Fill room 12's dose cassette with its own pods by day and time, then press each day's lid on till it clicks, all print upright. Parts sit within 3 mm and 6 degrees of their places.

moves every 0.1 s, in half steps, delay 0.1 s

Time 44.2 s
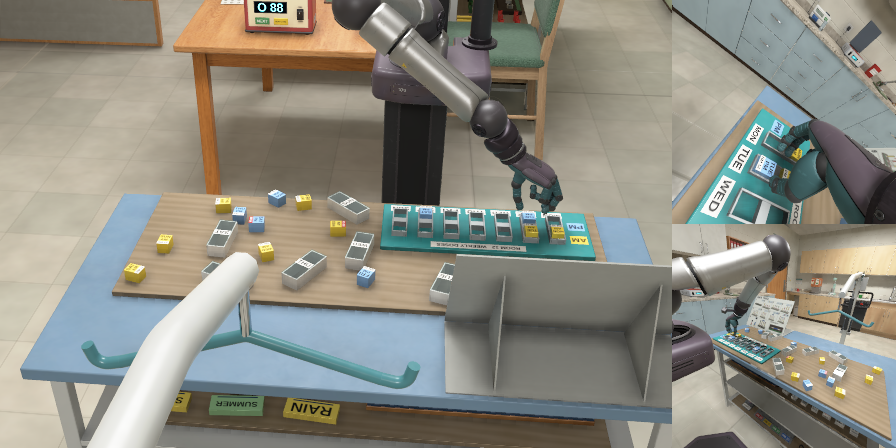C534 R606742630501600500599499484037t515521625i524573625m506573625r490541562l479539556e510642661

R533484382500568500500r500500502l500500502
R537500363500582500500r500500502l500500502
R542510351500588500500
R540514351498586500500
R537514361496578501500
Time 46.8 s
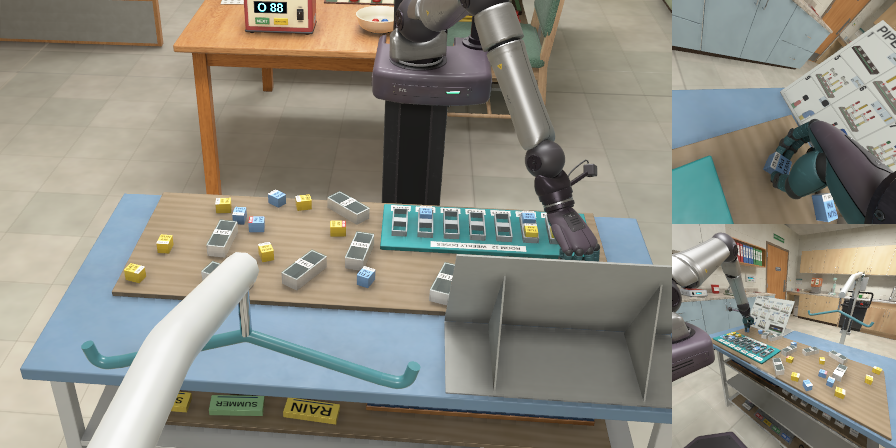C534 R619753585500600500548500412022t515528624i524565625m506565625r490540565l478539559e573635657

R497470503r500500497
R496452507500498500500i499494499r500500497l501501498
R493442515500492500500l501501498
R483438531500484500500r500500497l500500498
R472440551500472500500l500500498
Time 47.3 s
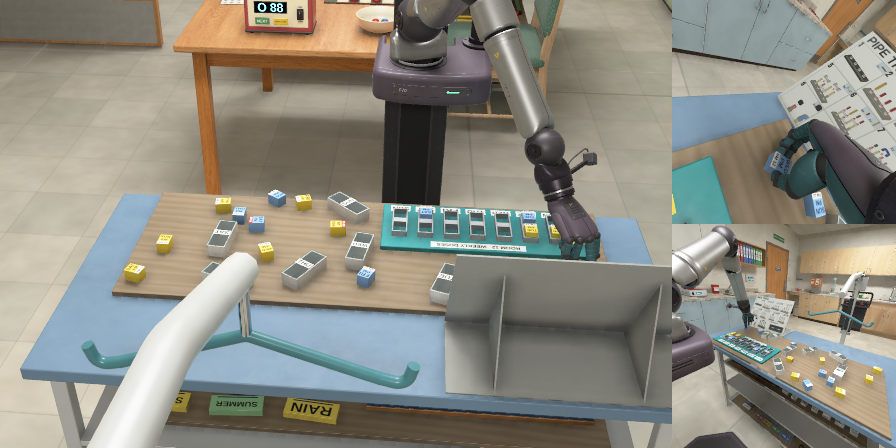C534 R618746586500600500550500413021t515529624i524565625m507565625r490540561l479540555e570630659

R458456579500458500500r500501497l500500498
R447472601500446500500
R438486619500438500500r500501498l500501498
R435492627500432498500e285542507
R431496632500428498500m499494498r499501498
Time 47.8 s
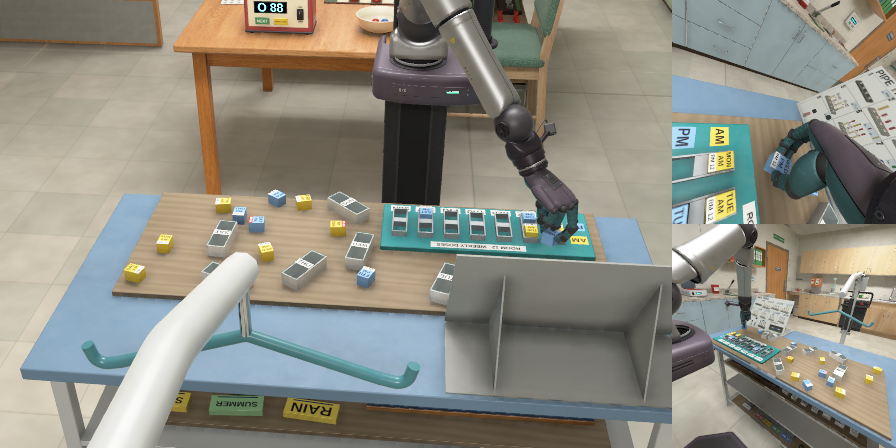C534 R608740604499600500576500435021t515529624i523565625m507565625r490541557l479540552e544623661

R432494630500428498500
R436494623500432498500
R442498612500438498500
R454508588500450498500
R465516566500464498500
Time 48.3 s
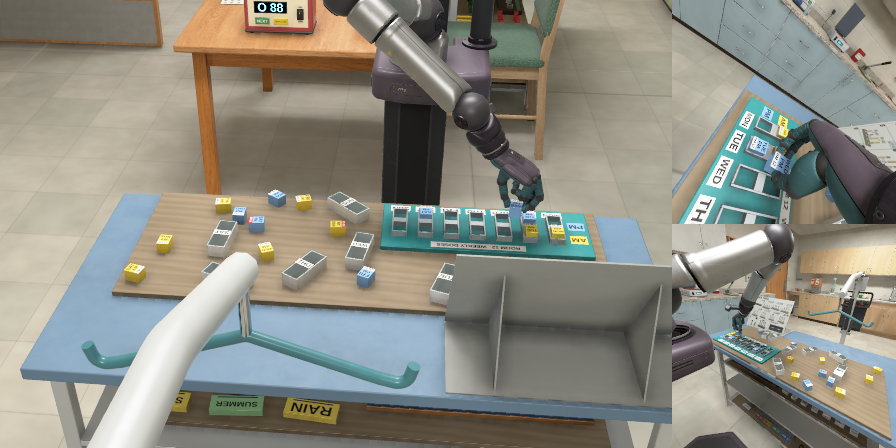C534 R595739629500600499597500477021t515529624i523565626m506565625r490542556l478541551e505637666

R481520539
R491520521502490500500
R498516508
R499512504
hold
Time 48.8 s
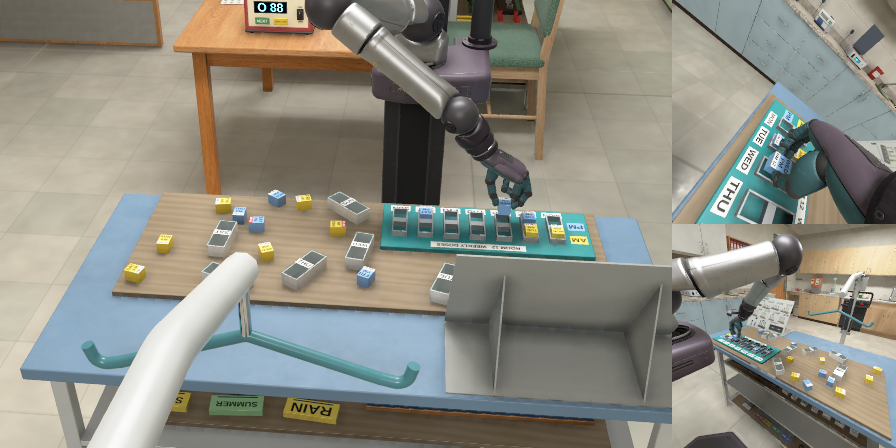C534 R592743636500600500599500490021t515529624i523565626m506565625r490542556l478541551e496645669

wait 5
R500498500
hold
hold
hold
R498508500503498497500
R496516499505496495500
